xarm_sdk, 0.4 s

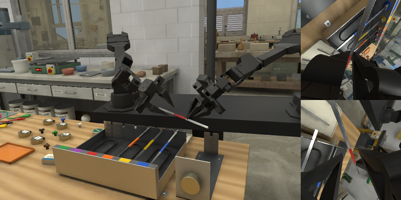R 450 -111 965, -20 74 -65, -54 47 70, 34. L 483 -33 955, 22 -71 -66, 50 -50 71, 5. Camera 1230 69 1239, -91 -29 -28, -29 96 -5
right.set_servo_cartesian([450.3, -111.2, 965.2, 132.9, 17.6, -149.4])
right.set_gripper_position(435)
left.set_servo_cartesian([482.7, -33.2, 955.0, 133.3, 14.3, 30.4])
left.set_gripper_position(68)

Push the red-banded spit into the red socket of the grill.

right.set_servo_cartesian([452.0, -103.4, 957.9, 132.8, 17.6, -149.7])
right.set_gripper_position(286)
left.set_servo_cartesian([482.5, -33.3, 955.0, 133.3, 14.4, 30.5])
left.set_gripper_position(11)
